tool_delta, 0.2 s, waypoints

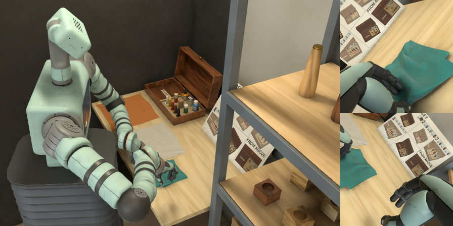R -11 1077 1043, 0 100 0, 79 0 62, 26, tips 13 20 104, 18 59 105, 3 59 105. L -72 1191 1229, 0 100 0, -92 0 -39, 24, tips 13 -21 104, 18 -57 105, 4 -57 105. Base. Camera 1218, 0 59 81, 100 0 0

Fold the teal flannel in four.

R500500500500500500499t500500500i500500500m500500500 L500500495500500500499t500500500i500500500m500500500 B500500500
